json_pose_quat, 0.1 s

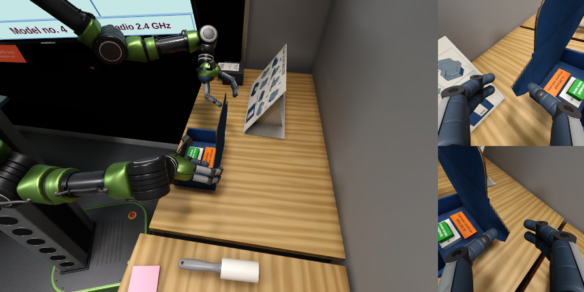R 586 -211 195, 77 26 -58, 49 -83 28, 44, tips 0 -31 146, 12 29 147, -12 30 147. L 696 106 196, 46 -67 -58, -89 -36 -29, 53, tips 0 36 145, 12 -35 147, -12 -35 146. Base. Camera 533 -634 750, 12 67 -73, 98 -18 0
{"right": {"position": [0.586, -0.211, 0.195], "rotation": [0.007, 0.840, 0.293, 0.457], "gripper": 0.044, "thumb": [0.000, -0.031, 0.146], "index": [0.012, 0.029, 0.147], "middle": [-0.012, 0.030, 0.147]}, "left": {"position": [0.696, 0.106, 0.196], "rotation": [0.139, 0.699, -0.548, 0.437], "gripper": 0.053, "thumb": [0.000, 0.036, 0.145], "index": [0.012, -0.035, 0.147], "middle": [-0.012, -0.035, 0.146]}, "base": [0.000, 0.000, 0.000]}

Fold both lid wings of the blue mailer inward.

{"right": {"position": [0.591, -0.197, 0.182], "rotation": [0.007, 0.840, 0.294, 0.456], "index": [0.012, 0.030, 0.147]}, "left": {"position": [0.690, 0.090, 0.182], "rotation": [0.138, 0.700, -0.548, 0.437], "gripper": 0.047, "thumb": [0.000, 0.033, 0.145], "index": [0.012, -0.032, 0.147], "middle": [-0.012, -0.032, 0.146]}}
